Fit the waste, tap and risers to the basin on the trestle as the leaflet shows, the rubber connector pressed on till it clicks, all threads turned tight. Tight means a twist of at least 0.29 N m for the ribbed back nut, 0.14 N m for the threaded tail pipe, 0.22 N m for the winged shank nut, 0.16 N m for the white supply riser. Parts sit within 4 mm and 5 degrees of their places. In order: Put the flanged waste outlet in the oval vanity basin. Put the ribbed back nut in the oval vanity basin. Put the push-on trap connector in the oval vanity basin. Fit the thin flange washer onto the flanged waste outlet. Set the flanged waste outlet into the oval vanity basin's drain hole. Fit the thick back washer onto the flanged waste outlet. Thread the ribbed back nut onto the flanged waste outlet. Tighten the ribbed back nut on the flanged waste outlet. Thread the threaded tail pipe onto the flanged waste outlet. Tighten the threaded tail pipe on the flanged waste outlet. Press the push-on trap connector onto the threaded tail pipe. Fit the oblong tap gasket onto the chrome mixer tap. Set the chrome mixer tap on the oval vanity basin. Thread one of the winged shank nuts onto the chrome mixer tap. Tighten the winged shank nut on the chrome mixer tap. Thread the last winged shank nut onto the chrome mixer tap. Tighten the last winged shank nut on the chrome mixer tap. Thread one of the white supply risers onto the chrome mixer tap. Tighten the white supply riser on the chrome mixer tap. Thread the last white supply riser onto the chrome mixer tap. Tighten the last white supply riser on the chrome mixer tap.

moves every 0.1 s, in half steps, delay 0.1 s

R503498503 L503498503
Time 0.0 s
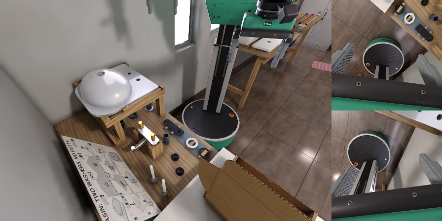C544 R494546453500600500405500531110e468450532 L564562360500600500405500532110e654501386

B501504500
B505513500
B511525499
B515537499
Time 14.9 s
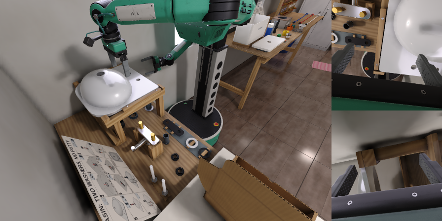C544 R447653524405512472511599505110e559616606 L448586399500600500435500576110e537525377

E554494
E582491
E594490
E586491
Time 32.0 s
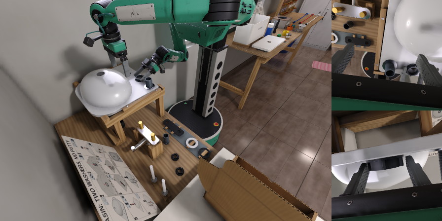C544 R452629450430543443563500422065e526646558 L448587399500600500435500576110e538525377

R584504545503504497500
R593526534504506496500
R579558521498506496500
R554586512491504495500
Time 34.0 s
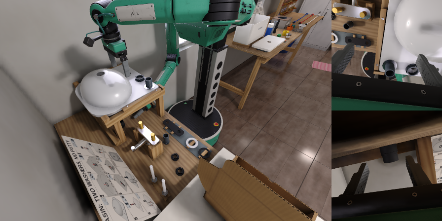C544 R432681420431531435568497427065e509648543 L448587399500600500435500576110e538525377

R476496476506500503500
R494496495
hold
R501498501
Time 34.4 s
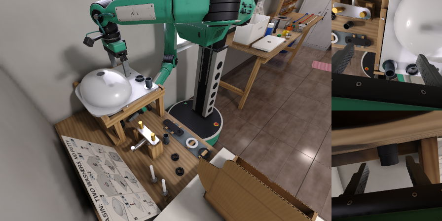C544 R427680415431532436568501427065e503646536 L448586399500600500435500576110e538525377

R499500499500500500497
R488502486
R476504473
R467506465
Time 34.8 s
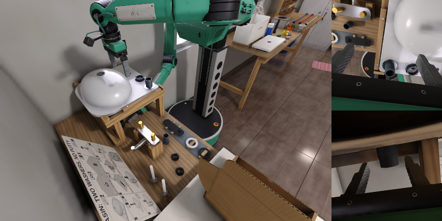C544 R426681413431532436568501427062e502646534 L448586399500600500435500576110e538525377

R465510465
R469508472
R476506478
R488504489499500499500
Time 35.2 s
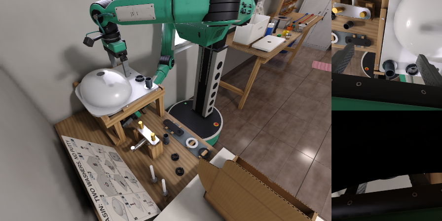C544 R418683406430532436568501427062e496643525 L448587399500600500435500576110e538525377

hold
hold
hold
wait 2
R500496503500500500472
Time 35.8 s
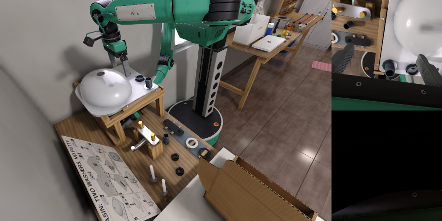C544 R417683404431532436568500427062e494642523 L448586399500600500435500576110e538525377

hold
hold
hold
R513492515e502506518
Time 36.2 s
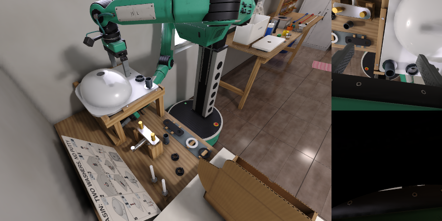C544 R417683405430532436568500427037e494642523 L448586399500600500435500576110e538525377

R537480542499500501500e525518550
R558476570499500504500
R570480583
R573490589497500503500
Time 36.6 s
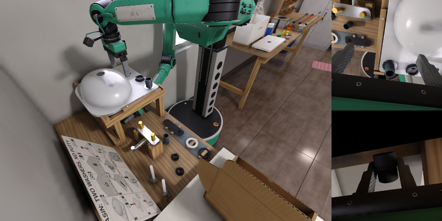C544 R425680413430531435568501427036e500646533 L448587399500600500435500576110e538525377

R575496590497502506500e566508588
R575500590497502506500
R575500590
R575500590499500504500
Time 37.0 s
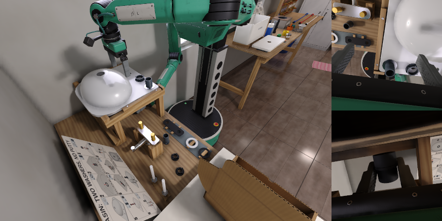C544 R441680433429529435568502426036e516648554 L448586399500600500435500576110e538525377

R573500592497502506500
R572494593497502506500e545478590
R568484595499504504500e537472593
R559468592499506504500
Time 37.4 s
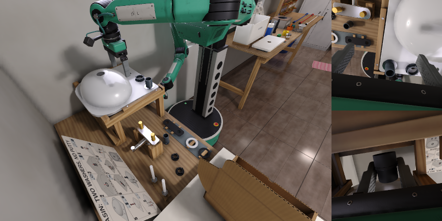C544 R458680453428526436567503426036e529644574 L448586399500600500435500576110e538525377

R548448590500510506500
R529426578502512504500
R505406559503514503500
R482394540504518501500e554474503
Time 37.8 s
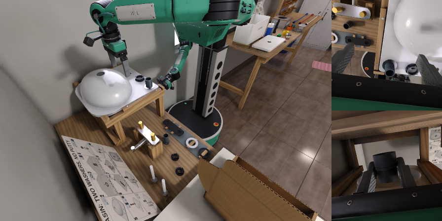C544 R468669472423525441562505422036e540635592 L448586400500600500435500576110e538525377

R467390524506518500500e536490481
R457390512504516498500e517506467
R451392506504514498500
R448394501501512499500
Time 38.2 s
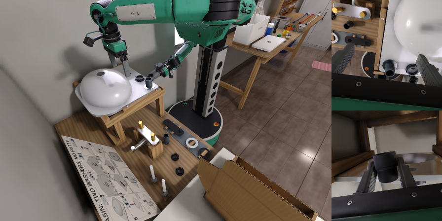C544 R462645478417528451552507415036e548632590 L448587399500600500435500576110e537525377

R443400494500508497500
R433420482497502494500
R421450462491492492500
R424482455493490493500
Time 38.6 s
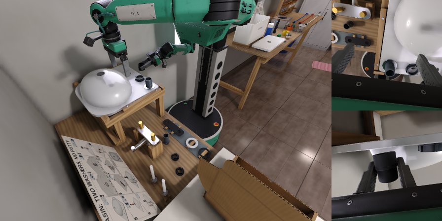C544 R449624476416531455548506413036e539640577 L448586399500600500435500576110e538525377

R439508457496492496500
R462516470
R487508491497498500500
hold
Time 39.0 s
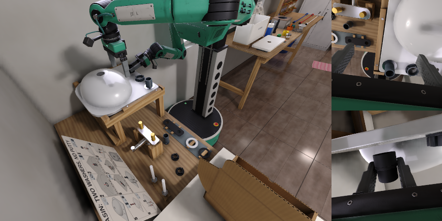C544 R435624467420532449554501416036e522646568 L447587399500600500435500576110e538525377

R503498503500500500500
hold
hold
hold
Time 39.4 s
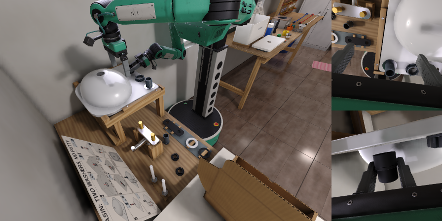C544 R435624467420532449554500416036e522646569 L448586399500600500435500576110e538525377

hold
R504498501
hold
hold
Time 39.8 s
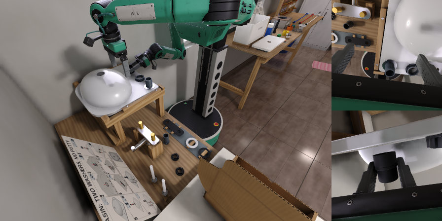C544 R435624466420532449554500416036e522646568 L448586399500600500435500576110e538525377

hold
R501504501
R501510501
R501512501
R501510501
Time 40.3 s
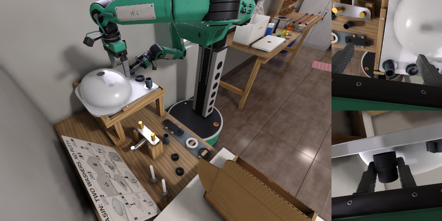C544 R435626466420532449554500416036e522646569 L448586399500600500435500576110e538525377

hold
hold
hold
R501500501500500500522 L501498501500500500461
hold
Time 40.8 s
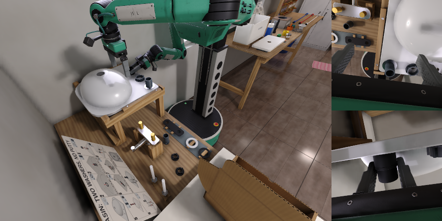C544 R435627466420532449554500416036e523646569 L448586399500600500435500576110e538525377

hold
hold
R519494512502500504500 L518512495500498500500
R552486529505498513500 L544536481500494500500
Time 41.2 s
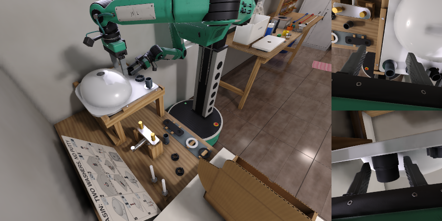C544 R435627466420532449554500416058e523646569 L448586399500600500435500576071e538525377

R574482538514500526500 L565554470500492500500
R579486532523502546500 L575562466500492500500
R573490521531502558500e560468547 L575566466500492500500e565528467
R563496511540506563500e517482540 L573572464500490500500e567526472
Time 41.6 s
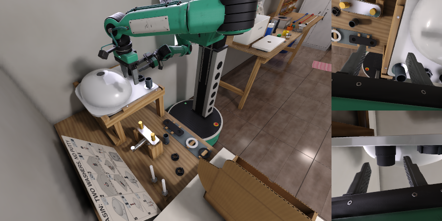C544 R449625473415520452552520417058e538640579 L460598393500600500431500572071e549531370

R551500506541510565500e488496525 L573574464500490500500e568532473
R543502504544516567500e476504511 L578578466500492500500e571536476
R540504504548522566500e474510498 L582578464500494500500e573536480
R536504506549526564500e481510488 L583578462500494500500e572534484
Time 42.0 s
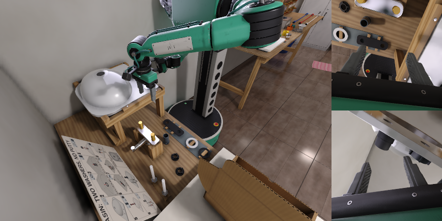C544 R461625475408490461523565428058e538638586 L477615385500600500426500567071e565537364

R529506507552530561500e489510482 L582578464500494500500
R522508509552536559500 L581578465
R516512512553540557500 L582578464497496500500
R509516514555544553500 L585576464
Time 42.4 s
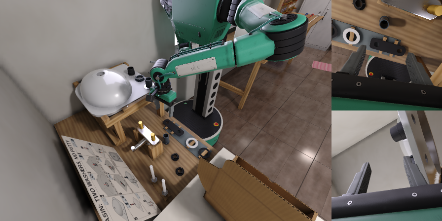C544 R467626476413459472472588461058e536640583 L495633376499600500423499564071e581545361

R505518513553548552500 L585572464500496500500e567526501
R506520511553548552500 L585572464500494500500e564524504
R510524509553548552500 L586572462500494500500e560520506
R513526507549546553500 L589570462500492500500
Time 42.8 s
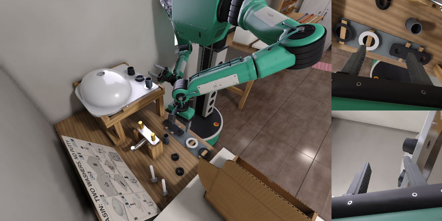C544 R469630479426436479433573514058e535641577 L514650368499600500421500561071e596552361

R516530504548542555500 L589566462500492500500
R523532502541540556500 L585566464500492500500
R523532499534536555500 L579566467499492499500
R514522494522530547500 L563562473
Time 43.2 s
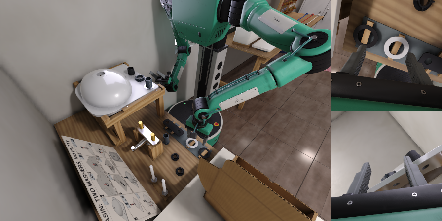C544 R473637479450417474424528559058e532643573 L534666359499600500418499557071e609556363

R504508493513524536500 L542550481500496500500
R500500494505514518500 L521526492
R500500500500504506500
hold
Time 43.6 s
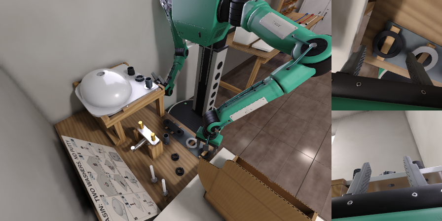C544 R475640477468410471433500574058e527645568 L544677354500600500416500554071e612560365

R500498503
hold
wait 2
R499498504 L499496504
hold
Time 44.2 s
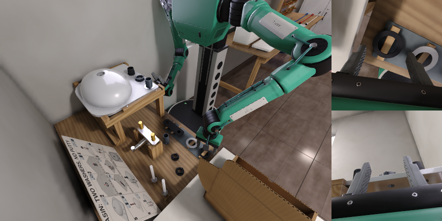C544 R475640477469409472433500574058e526645568 L544677354500600500416500554071e612560365

hold
R499498501500500500522 L499500501
L499512501e484502496
L499524501
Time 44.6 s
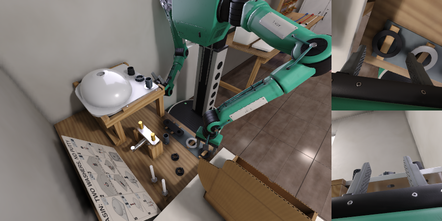C544 R475640477469409472433500574064e526645568 L543677354500600500416500554071e612560365

R500500503 L499532501
L500534500
L500528500
L500522503
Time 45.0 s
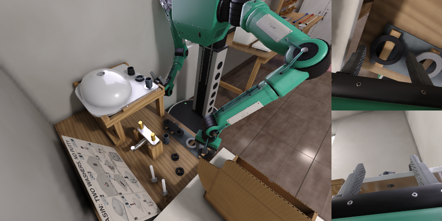C544 R475640477469409472433500574080e526645568 L543684354500600500416500554071e608563364

L500512503
hold
hold
L500498503500500500477
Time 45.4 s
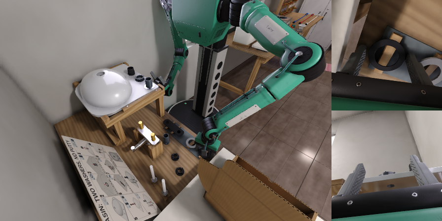C544 R475640477469409472433500574080e526645568 L543688354500600500416500554071e606565364

hold
hold
hold
hold
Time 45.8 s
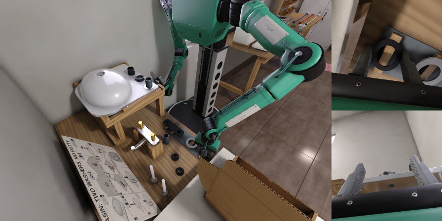C544 R475640477469409472433500574080e526645568 L543688354500600500416500554049e606565364

hold
L484464515500510500500
L465432533500522500500e497470494
L443424553499534499500
L428430567500542497500
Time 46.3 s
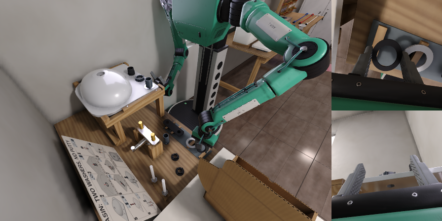C544 R475640477469409472433500574080e526645568 L538679359500600500423500563049e607561363

L420432573501548499500
L420430573501550499500e443478491
L422428573500550500500e436474493
L425424573501550501500e437468494
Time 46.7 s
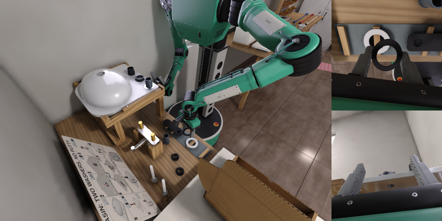C544 R475640477469409472433500574080e526645568 L520663374501600500451500587049e597557361

L431420572500550500500
L435414571500550500500
L437412572500550500500
L439412572500550500500e435460506
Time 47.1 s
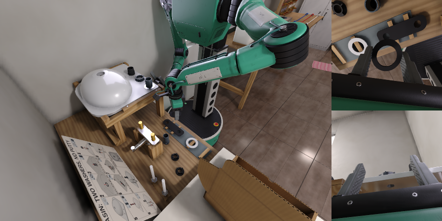C544 R475640477469409472433500574080e526645568 L505645390500600500488500599049e584549361

L440416575501552501500e427458512
L438420579501554501500e424458515
L436426585500558500500e417464519
L433434588500558500500e412468525
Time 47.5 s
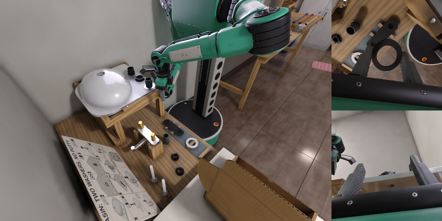C544 R475640477469409472433500574080e526645568 L491627407500600500529500596049e568540363

L434446589500558500500e408476532
L436458588500556500500e411482535
L448484574500548500500e424494533
L461504554501534501500
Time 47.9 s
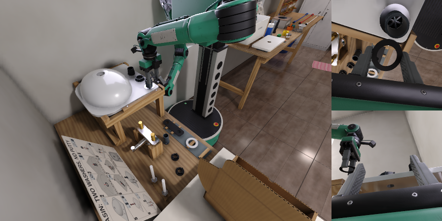C544 R475640477469409472433500574080e526645568 L476617426500600500567500574049e548534370

L481508529501518501500
L496502510
hold
L501498501500500500500
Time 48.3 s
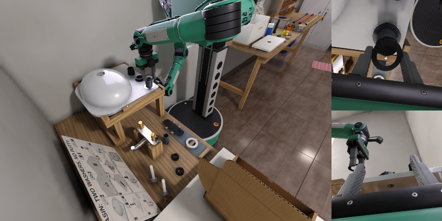C544 R475640477469409472433500574080e526645568 L472618431500600500576500565049e540535373

hold
hold
L496504504
L493510507
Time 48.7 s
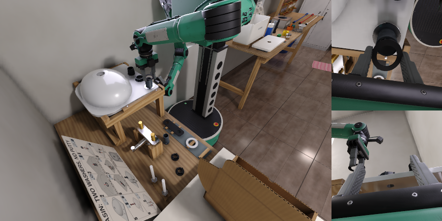C544 R475640478469409472433500574080e526645568 L472618431500600500576500565049e540535373

L492512509
L495510506
L499504504
hold
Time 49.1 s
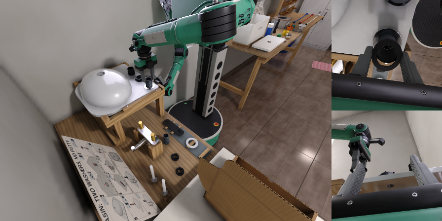C544 R475640478469409472433500574080e526645568 L471620432500600500576500565049e537537375

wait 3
L501500501
L504500501
hold
hold
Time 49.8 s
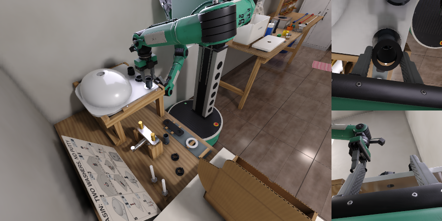C544 R475640478469409472433500574080e526645568 L471621432500600500576500565049e537537374

hold
L497500503
L496502504
L499502504
L500502503
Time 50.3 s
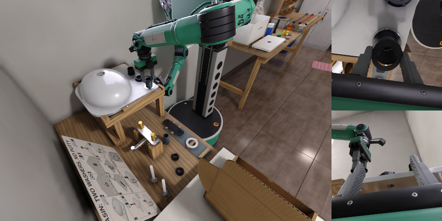C544 R475640478469409472433500574080e526645568 L470621432500600500576500565049e537537375

L501502501
hold
hold
L501500501500500500509
hold
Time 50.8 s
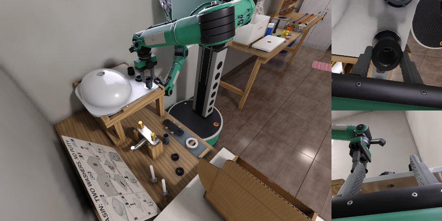C544 R475640478469409472433500574080e526645568 L470622433500600500576500565049e537538375

hold
hold
hold
hold
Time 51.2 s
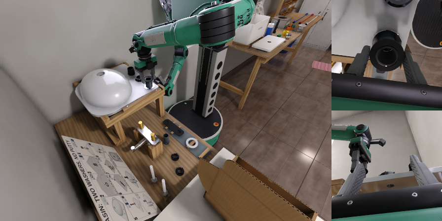C544 R475640477469409472433500574080e526645568 L470622432500600500576500565058e537538375

hold
hold
L501500501
L501502501
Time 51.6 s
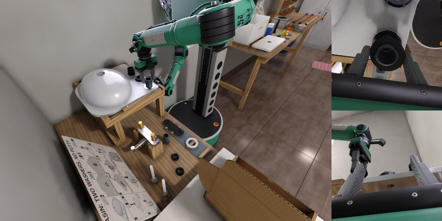C544 R475640478469409472433500574080e526645568 L470622433500600500576500565058e537538375

L501504501
hold
hold
L500500503500500500513
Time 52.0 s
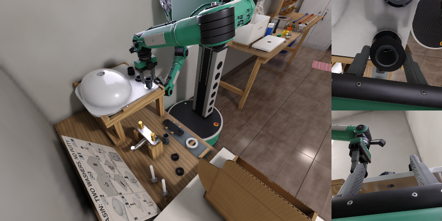C544 R475640478469409472433500574080e526645568 L470623432500600500576500565058e537538375

hold
L501500501
hold
hold
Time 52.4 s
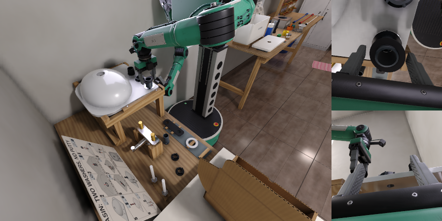C544 R475640477469409472433500574080e526645568 L470623433500600500576500565071e537539375

L501490501
L501480501
L503476503
L503474503
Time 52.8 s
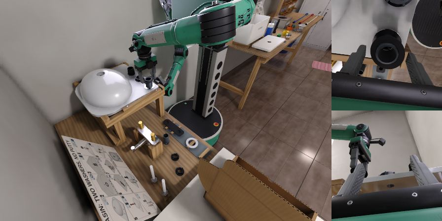C544 R475640477469409472433500574080e526645568 L470620432500600500576500565071e537538375

L500476503
L500480503
L501486501
Le497492503
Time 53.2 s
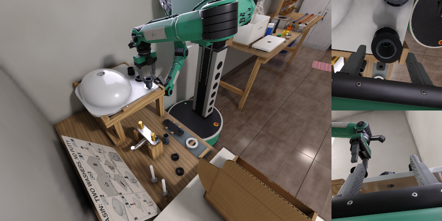C544 R475640478469409472433500574080e526645568 L470616433500600500576500565071e538535374

hold
hold
L501502501500500500475
L500504503
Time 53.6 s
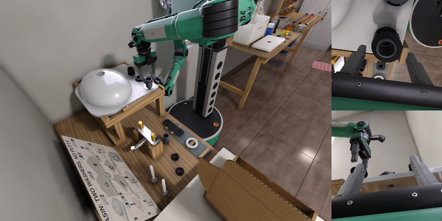C544 R475640478469409472433500574080e526645568 L470616433500600500576500565071e538534375

L500508503
L501512501
L501514501
L501514501
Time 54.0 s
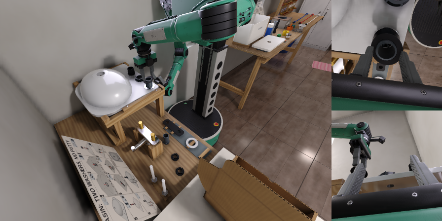C544 R475640478469409472433500574080e526645568 L470618433500600500576500565046e537535375

L501514501
L500516503
L500520503
L501520501
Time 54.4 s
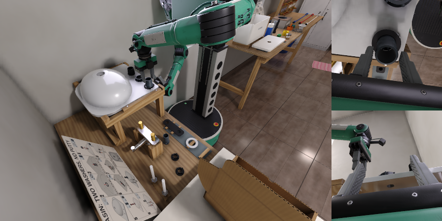C544 R475640478469409472433500574080e526645568 L470622433500600500576500565046e537538375

hold
L501502501
hold
hold
L501498501500500500525
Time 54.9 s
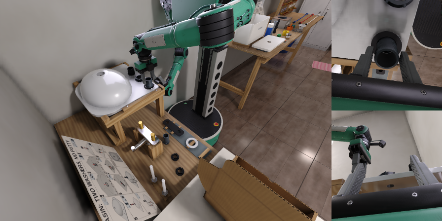C544 R475640478469409472433500574080e526645568 L470624433500600500576500565046e536539375

hold
hold
hold
hold
L501504501
